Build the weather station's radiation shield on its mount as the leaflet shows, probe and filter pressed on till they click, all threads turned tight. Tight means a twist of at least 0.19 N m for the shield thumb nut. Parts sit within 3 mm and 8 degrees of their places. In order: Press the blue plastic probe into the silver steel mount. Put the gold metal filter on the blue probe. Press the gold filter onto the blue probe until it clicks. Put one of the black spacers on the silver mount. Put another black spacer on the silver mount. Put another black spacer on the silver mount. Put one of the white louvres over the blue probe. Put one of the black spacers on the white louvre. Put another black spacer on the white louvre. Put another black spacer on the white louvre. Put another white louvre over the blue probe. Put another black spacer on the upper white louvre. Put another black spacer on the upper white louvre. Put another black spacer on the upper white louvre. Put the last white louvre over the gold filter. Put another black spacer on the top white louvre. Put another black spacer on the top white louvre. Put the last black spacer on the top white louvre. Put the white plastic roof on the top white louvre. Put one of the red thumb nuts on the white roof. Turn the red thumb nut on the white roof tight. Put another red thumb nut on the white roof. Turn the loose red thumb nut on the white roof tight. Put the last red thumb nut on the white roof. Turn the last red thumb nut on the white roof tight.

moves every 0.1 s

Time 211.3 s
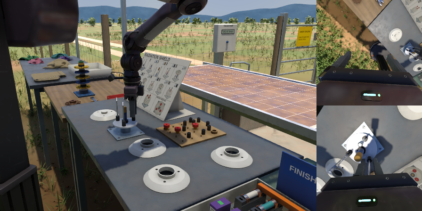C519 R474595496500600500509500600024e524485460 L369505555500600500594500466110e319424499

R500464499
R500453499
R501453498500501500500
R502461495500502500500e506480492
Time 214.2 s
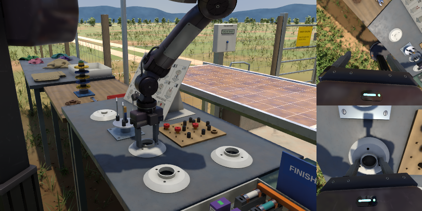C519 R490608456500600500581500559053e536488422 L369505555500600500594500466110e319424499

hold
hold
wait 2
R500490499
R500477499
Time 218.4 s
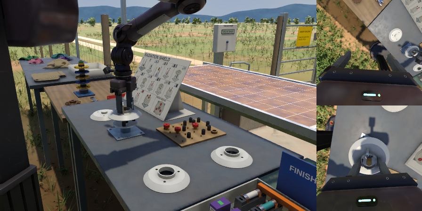C519 R466591491500600499550501587050e523485460 L369505555500600500594500466110e319424499

R500520499501500500511e495509504
R500510499e498504502
R500503499
R500500498
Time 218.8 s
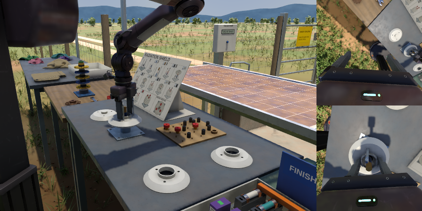C519 R466595492500600500550500587060e522487461 L368505555500600500594500466110e319424499

hold
hold
hold
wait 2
R500491499
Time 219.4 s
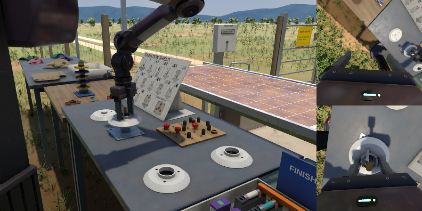C519 R466595491500600500550500587061e522487461 L369505555500600500594500466110e319424499

R500480499
R500464499
R501453499
R502455499
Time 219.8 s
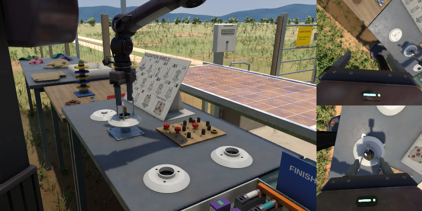C519 R467578492500600500550500587061e525480459 L368505555500600500594500466110e319424499

R505464500500500500463e506479494
R520477503
R536490507
R548502510
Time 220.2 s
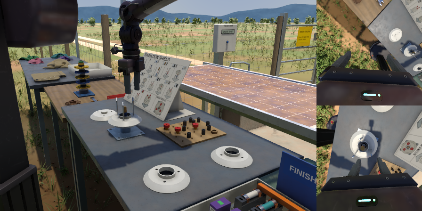C519 R477570494500600500550500587043e529473452 L368505555500600500594500466110e319425499

R554511510
R556517510
R553521510e505502487
R551525510
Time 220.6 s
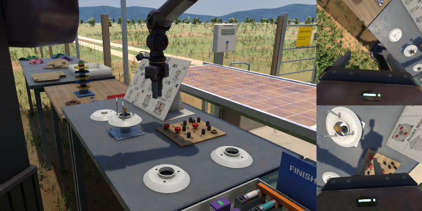C519 R502578499500600500550500587024e534474442 L369505555500600500594500466110e319425499

R549528511
R546530510
R544530509
R537530507
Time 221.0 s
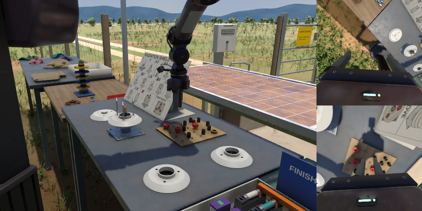C519 R522592503500600500550500587024e533479443 L369505555500600500594500466110e319425499

R528528505
R516523503
R507518501
R501510500
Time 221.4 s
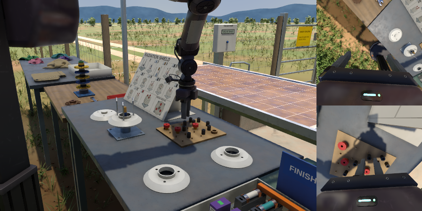C519 R529602505500600500550500587024e531485447 L369505555500600500594500466110e319424499

hold
R499499499
hold
hold
R499504499
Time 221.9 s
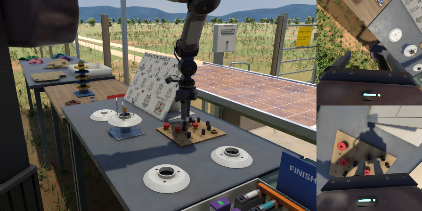C519 R529602505500600500550500587024e531485447 L369505555500600500594500466110e319425499

R499508499e495502510
R499509499e495504510
R499508501500500500476
R499506499
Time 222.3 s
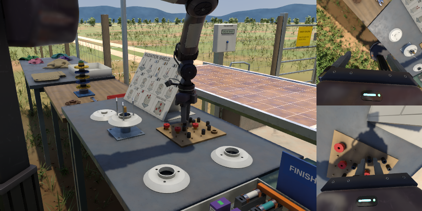C519 R529607505500600500550500587024e529487449 L369505555500600500594500466110e319424499

R500502499
hold
hold
hold
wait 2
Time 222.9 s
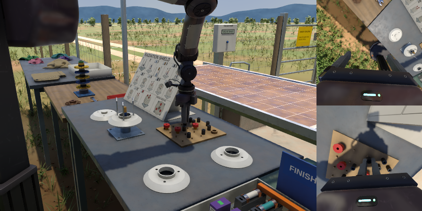C519 R529607505500600500550500587013e529487449 L369505555500600500594500466110e319424499

R499490498
R497478498
R487464498
R473455495
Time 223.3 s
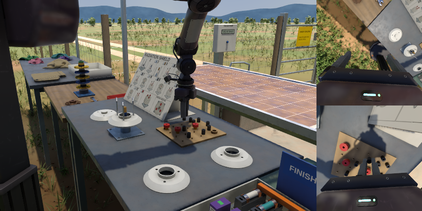C519 R526598505500600500550500587013e532482446 L369505555500600500594500466110e319424499

R461454494
R453459493e502483498
R449462493
R447465493
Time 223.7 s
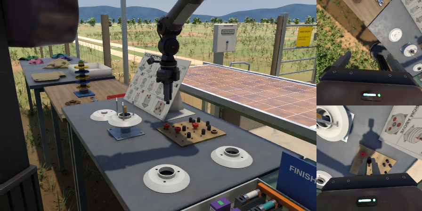C519 R507580502500600501550499587013e534475442 L369505555500600500594500466110e319424499

R444471492
R441476491
R439483490e486496530 Le503500503
R439490491e480498536
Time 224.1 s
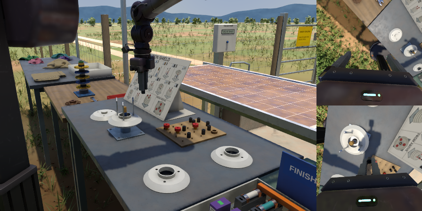C519 R482569499500600500550500587013e530472451 L369505555500600500594500466110e319424499

R442496492e478502537
R449501492e475501536
R465508494e478497528
R482511496e486501517
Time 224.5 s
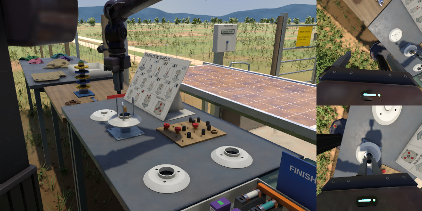C519 R460570496500600500550500587013e520472466 L368505556500600500594500466110e319424499

R494507497
hold
hold
hold
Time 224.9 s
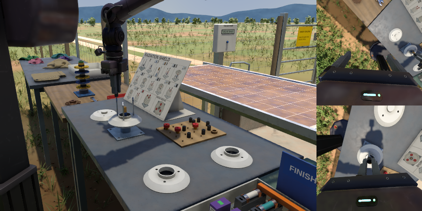C519 R458572496500600500550500587013e519473467 L369505555500600500594500466110e319424499

R500500500
R500501500
R500502499
hold
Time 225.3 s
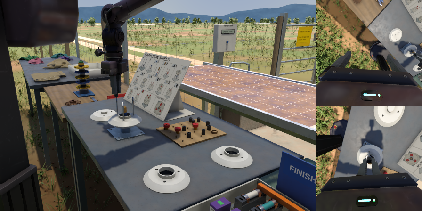C519 R458572496500600500550500587013e519473467 L368505556500600500594500466110e319424499

R501501498
R501502498
R500502499
R500502499
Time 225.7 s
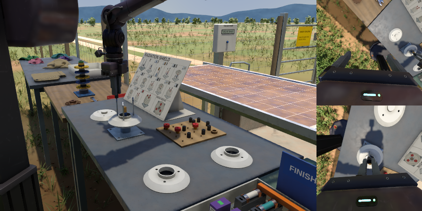C519 R458573496500600500550500587013e519474467 L368505555500600500594500466110e319424499

hold
hold
hold
R500510498
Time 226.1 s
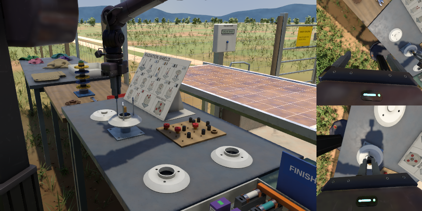C519 R458574496500600500550500587013e519474467 L368505555500600500594500466110e319424499

R500521498
R501530499
R501534499
R500529499e493514505
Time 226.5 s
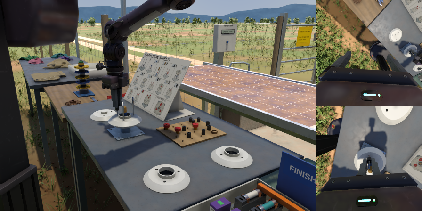C519 R458588496500600499550501587013e517481469 L368505556500600500594500466110e319424499

R500519499501500500511
R500509499
R500503499
R500501498
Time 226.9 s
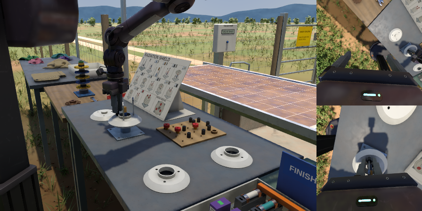C519 R458592496500600500550500587024e516484470 L368505555500600500594500466110e319425499

hold
hold
hold
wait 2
R501490499
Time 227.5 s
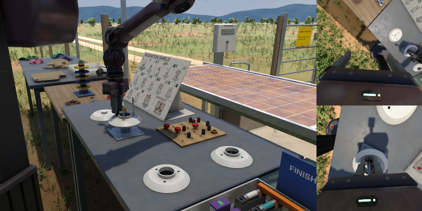C519 R458591496500600500550500587024e516484470 L368505555500600500594500466110e319425499

R501479499
R500465499
R501457498
R508463497
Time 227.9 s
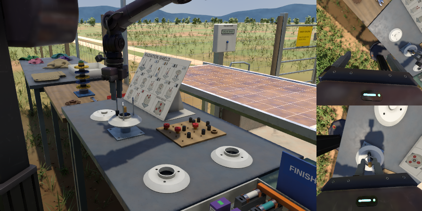C519 R459576496500600501550500587024e519477468 L368505555500600500594500466110e319425499

R519475494e513482485
R536487489
R551497484
R557504481
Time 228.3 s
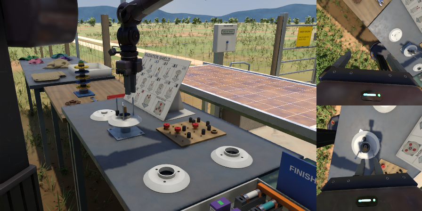C519 R476571491500600500550500587024e528471454 L368505556500600500594500466110e319425499

R558508481
R557513483e516501455
R555518484e511501460
R552523484
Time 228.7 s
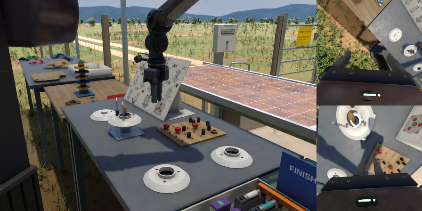C519 R501578484499600500550500587024e537472432 L369505555500600500594500466110e319424499

R550527484e504513469 Le503500502
R549530485e502514476
R547531486e501509485
R539530488e500509493
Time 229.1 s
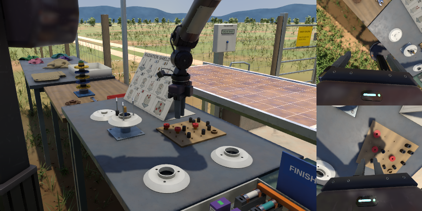C519 R523592477500600500550500587024e538477420 L369505555500600500594500466110e319425499

R530527490e499512499
R518523494
R507519497
R501510499
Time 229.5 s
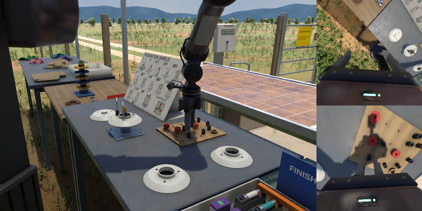C519 R530602475500600500550500587024e537481421 L369505555500600500594500466110e319425499

hold
R499499500
hold
R499500499
R499504499
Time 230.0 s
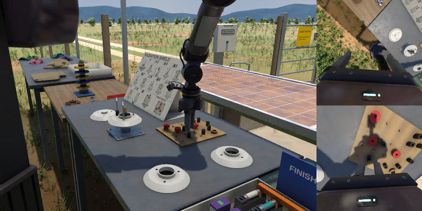C519 R530603475500600500550500587024e537481421 L369505555500600500594500466110e319425499

R499508499
R499510499
R499509499500500500476
R499506499
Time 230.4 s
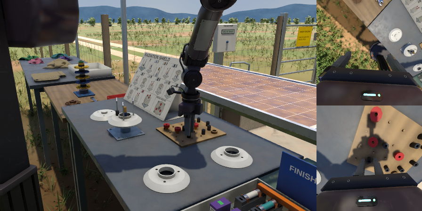C519 R530607475500600500550500587024e537483423 L369505555500600500594500466110e319425499

hold
hold
hold
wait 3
R499500499
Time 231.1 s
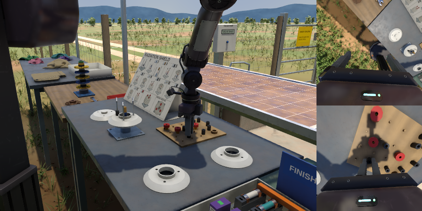C519 R530607475500600500550500587014e537483424 L369505555500600500594500466110e319425499

R499498499
R499491499
R498481500
R489468500
